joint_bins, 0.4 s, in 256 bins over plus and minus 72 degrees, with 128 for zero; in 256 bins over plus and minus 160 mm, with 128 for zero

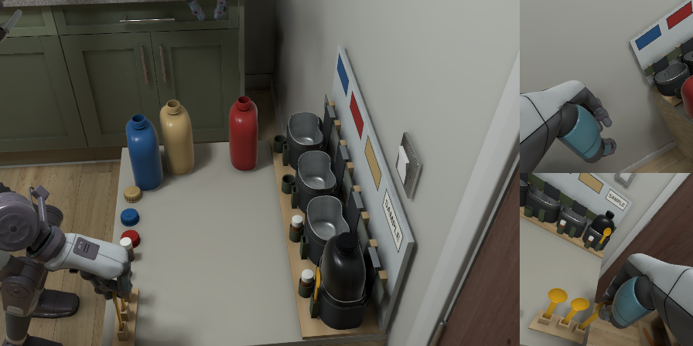R joints 130 102 -104 135 -121 58 -136, 532 -456 173, 6 -1 -100, 100 -4 6, 0, tips 21 46 153, 25 67 155, 9 54 81. L joints 122 85 -83 131 59 -70 57, 629 387 284, 15 2 -99, -98 -11 -15, 23, tips 21 -36 153, 29 -80 155, 5 -80 155. Torso joints 416. Base. Camera 817 -1060 1102, -2 71 -70, 100 4 1

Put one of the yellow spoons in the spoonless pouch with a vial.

129 112 131 122 127 133 138 0 128 128 128 128 128 128 128 128 127 128 128 128 128 128 128 128 50 128 128 128 128 128 128 128 128 128 128 128 128 128
